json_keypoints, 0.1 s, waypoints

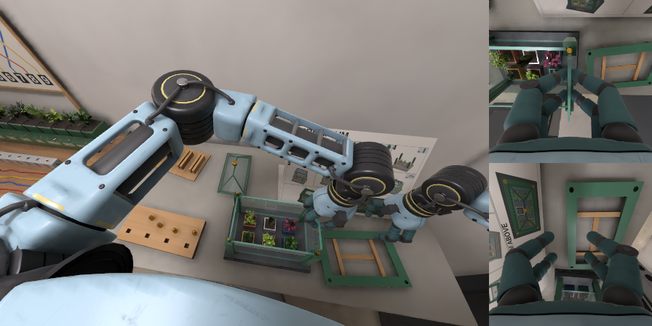R 385 -318 120, 1 0 -100, -97 -24 -1, 46, tips 19 -31 131, 19 31 131, -19 30 131, -19 -30 131. L 330 -127 181, -1 2 -100, 11 -99 -2, 0, tips 19 5 130, 19 -8 130, -19 -8 130, -19 5 130. Base. Head 15 53. Camera 125 16 635, 58 16 -80, 26 -97 0
{"right": {"points": [383.9, -318.5, 240.1, 416.4, -310.2, 120.3, 352.7, -325.6, 119.9], "thumb": [18.6, -30.7, 131.4], "index": [18.6, 31.0, 131.3], "middle": [-18.6, 30.0, 131.3], "ring": [-18.6, -30.0, 131.3]}, "left": {"points": [331.0, -128.8, 301.3, 331.1, -136.5, 181.2, 328.9, -116.6, 181.5], "thumb": [18.6, 5.0, 129.7], "index": [18.6, -8.0, 129.7], "middle": [-18.6, -8.3, 130.0], "ring": [-18.6, 4.8, 130.1]}, "base": [0.0, 0.0, 0.000], "head": [0.259, 0.925]}

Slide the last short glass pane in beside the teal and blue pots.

{"right": {"points": [383.7, -318.2, 240.1, 416.2, -310.4, 120.2, 352.3, -326.1, 120.0], "thumb": [18.6, -30.6, 131.3], "index": [18.6, 31.4, 131.2], "middle": [-18.6, 30.3, 131.4], "ring": [-18.6, -30.3, 131.3]}, "left": {"points": [330.5, -128.2, 268.6, 330.8, -135.9, 148.4, 328.5, -115.2, 148.8], "thumb": [18.6, -19.1, 114.6], "index": [18.6, 29.9, 96.9], "middle": [-18.6, 30.1, 98.7], "ring": [-18.6, -31.8, 98.1]}, "base": [0.6, 0.7, 0.000], "head": [0.250, 0.924]}
